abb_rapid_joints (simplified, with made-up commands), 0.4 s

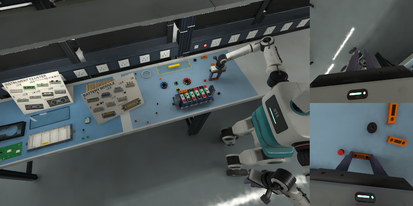R joints 74 100 -102 103 -95 62 82, 282 -553 765, 0 -1 -100, -98 -22 0, 65. L joints 105 75 -73 119 110 -115 111, 334 341 1064, 0 0 -100, 88 -48 0, 22. Torso joints 335. Base. Camera 791 388 2004, 3 -48 -87, -100 0 -3
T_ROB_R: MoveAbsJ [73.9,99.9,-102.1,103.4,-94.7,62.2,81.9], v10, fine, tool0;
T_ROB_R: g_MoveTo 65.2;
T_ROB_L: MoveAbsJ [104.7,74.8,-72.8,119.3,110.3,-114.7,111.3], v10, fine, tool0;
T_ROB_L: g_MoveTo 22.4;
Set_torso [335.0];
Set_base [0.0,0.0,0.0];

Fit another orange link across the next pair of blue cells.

T_ROB_R: MoveAbsJ [74.5,101.1,-100.1,104.7,-94.4,64.8,81.8], v20, fine, tool0;
T_ROB_R: g_MoveTo 54.0;
T_ROB_L: MoveAbsJ [104.7,74.9,-72.8,119.4,110.3,-114.7,111.3], v10, fine, tool0;
Set_base [0.2,0.0,0.0];
